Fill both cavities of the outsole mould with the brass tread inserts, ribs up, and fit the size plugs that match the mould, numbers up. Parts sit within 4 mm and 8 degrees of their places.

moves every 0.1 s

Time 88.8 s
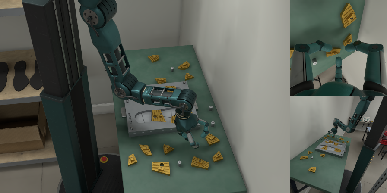C544 R556819509548585479564450442038t500473637i524514636m476514636e481768541

R507505496527543508500
R509507496526543514500
R511508495522543516500
R512508495519545516500
R514506494515547513500
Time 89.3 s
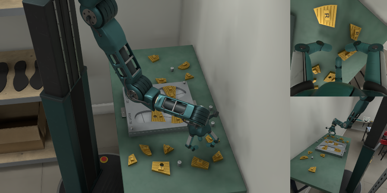C544 R560823507515599493500493400038t500473637i524514636m476514636e496761529

R515504493510549510500
R517503493506550507500
R519502492504551504500
R519502493502549501500
R518502493500544500500
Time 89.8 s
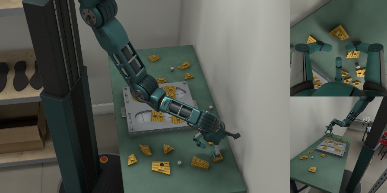C544 R569824503500600501421500439038t500473637i524514636m476514636e500758526

R516501493499538500500
R514500494499533499500
R511501496499526499500
R508502497499519499500
R505501498499511500500
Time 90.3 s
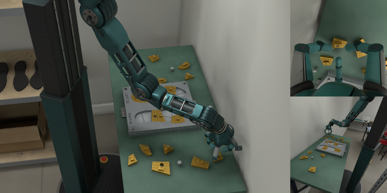C544 R576825500500600501400500490038t500473637i524514636m476514636e501758529

R502502499499506500500
hold
R500503500
hold
R500501500
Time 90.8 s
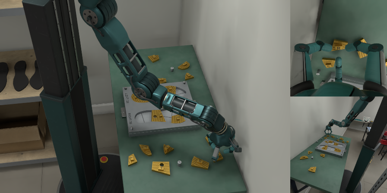C544 R577826500500600500400500495038t500473637i524514636m476514636e501758529

hold
hold
R500507500500498500500t500506500i496498500m504498500
R500513499500496500500
R500514499t500505500i496498500m504498500
R500511499t500503500i496498500m504498500
